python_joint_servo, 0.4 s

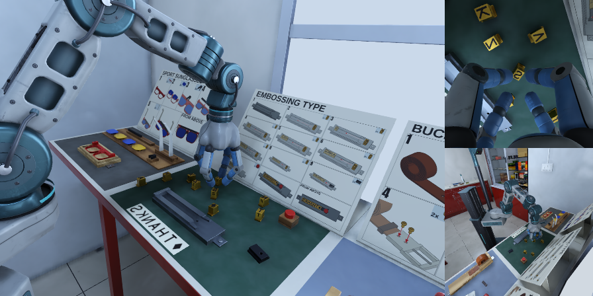R joints 18 33 27 94 0 59 68, 480 -375 67, 0 0 -100, -48 -88 0, 33, tips 0 -25 158, 26 0 157, 0 27 157, -27 0 157. Torso joints 537. Base. Camera -135 -365 401, 93 -3 -38, 0 -100 7
arm.servo_j([0.314, 0.573, 0.478, 1.636, 0.004, 1.028, 1.183])
arm.gripper.move(0.033)
arm.move_thumb(0.000, -0.025, 0.158)
arm.move_index(0.026, 0.000, 0.157)
arm.move_middle(0.000, 0.027, 0.157)
arm.move_ring(-0.027, 0.000, 0.157)
torso.move(0.537)
base.move(0.000, 0.000, 0.000)

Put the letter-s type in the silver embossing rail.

arm.servo_j([0.327, 0.549, 0.526, 1.680, 0.001, 0.935, 0.981])
arm.gripper.move(0.027)
arm.move_thumb(0.000, -0.023, 0.158)
arm.move_index(0.023, 0.000, 0.157)
arm.move_middle(0.000, 0.023, 0.157)
arm.move_ring(-0.023, 0.000, 0.157)
